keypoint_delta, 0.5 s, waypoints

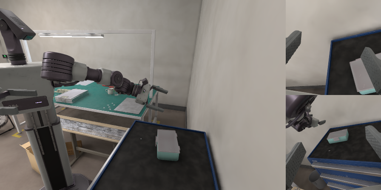R -397 193 424, 98 7 17, 16 12 -98, 104. L 113 285 665, 95 32 -7, -25 58 -77, 104. Camera 522, 1 36 93, 100 -2 0

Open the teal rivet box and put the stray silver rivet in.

R500500500 L479559438460525477445638527
